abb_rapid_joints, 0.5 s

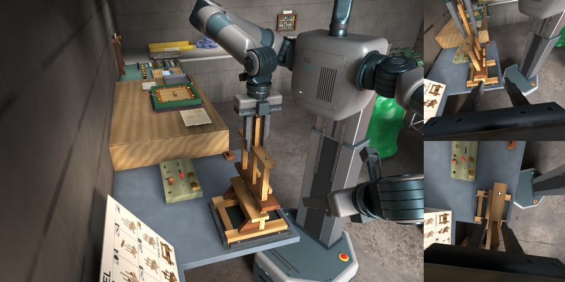R joints 116 4 -107 97 -65 74 16, 523 86 305, 0 0 -100, -94 35 0, 41. L joints 72 65 -68 89 -49 92 -84, 532 335 267, -27 -70 -66, -94 35 0, 60. Torso joints 794. Base. Camera 1054 623 759, -49 -71 -50, -81 58 -3
T_ROB_R: MoveAbsJ [115.8,4.2,-106.7,96.9,-65.4,73.9,16.1], vmax, fine, tool0;
T_ROB_R: g_MoveTo 41.0;
T_ROB_L: MoveAbsJ [71.5,64.8,-67.7,89.5,-49.2,91.8,-84.3], vmax, fine, tool0;
T_ROB_L: g_MoveTo 59.6;
Set_torso [793.6];
Set_base [0.0,0.0,0.0];

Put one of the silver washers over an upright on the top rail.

T_ROB_R: MoveAbsJ [118.7,4.7,-103.7,94.7,-61.9,78.1,14.1], vmax, fine, tool0;
T_ROB_L: MoveAbsJ [71.5,64.8,-67.7,89.6,-49.2,91.8,-84.3], vmax, fine, tool0;
Set_base [-0.1,-0.1,0.0];
